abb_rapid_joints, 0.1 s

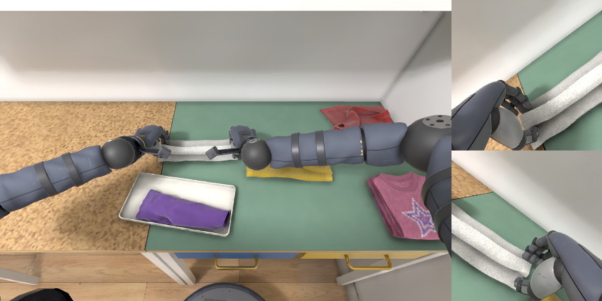R joints 79 19 -112 97 -164 59 -77, 578 19 838, 24 13 -96, 95 17 26, 34, tips 15 23 125, 21 71 125, 4 72 125, -13 71 122, -27 74 109. L joints 39 59 -65 110 14 -47 71, 562 249 837, 26 -9 -96, -97 1 -26, 35, tips 15 -22 124, 21 -72 125, 4 -71 125, -12 -72 121, -28 -74 109. Torso joints 697. Base. Head 5 52. Camera 125 7 1402, 61 5 -79, 9 -100 0
T_ROB_R: MoveAbsJ [78.7,19.0,-112.1,96.5,-163.6,58.6,-76.9], vmax, fine, tool0;
T_ROB_R: g_MoveTo 34.0;
T_ROB_R: Set_thumb [15.3,22.5,124.5];
T_ROB_R: Set_index [20.5,71.4,124.9];
T_ROB_R: Set_middle [3.7,71.7,125.0];
T_ROB_R: Set_ring [-13.0,71.2,121.9];
T_ROB_R: Set_little [-27.4,74.0,109.4];
T_ROB_L: MoveAbsJ [39.4,58.7,-64.8,110.0,13.6,-47.4,71.4], vmax, fine, tool0;
T_ROB_L: g_MoveTo 34.6;
T_ROB_L: Set_thumb [15.0,-21.8,124.0];
T_ROB_L: Set_index [21.1,-71.5,125.2];
T_ROB_L: Set_middle [4.2,-71.2,125.1];
T_ROB_L: Set_ring [-12.2,-71.8,121.5];
T_ROB_L: Set_little [-28.1,-73.7,109.3];
Set_torso [697.3];
Set_base [0.0,0.0,0.0];
Set_head [4.9,51.9];

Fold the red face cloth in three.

T_ROB_R: MoveAbsJ [79.2,19.4,-112.0,97.9,-163.4,59.5,-76.8], vmax, fine, tool0;
T_ROB_R: g_MoveTo 34.5;
T_ROB_R: Set_thumb [15.2,22.3,124.0];
T_ROB_R: Set_index [20.5,71.5,124.9];
T_ROB_R: Set_middle [3.8,71.5,125.6];
T_ROB_R: Set_ring [-13.0,71.4,121.9];
T_ROB_R: Set_little [-27.5,74.0,109.4];
T_ROB_L: MoveAbsJ [39.3,59.3,-64.6,111.3,13.6,-48.0,71.6], vmax, fine, tool0;
T_ROB_L: g_MoveTo 35.1;
T_ROB_L: Set_thumb [15.0,-21.9,124.0];
T_ROB_L: Set_index [20.8,-71.9,125.2];
T_ROB_L: Set_middle [4.1,-71.6,124.9];
T_ROB_L: Set_ring [-12.2,-71.8,121.4];
T_ROB_L: Set_little [-28.1,-73.9,109.3];
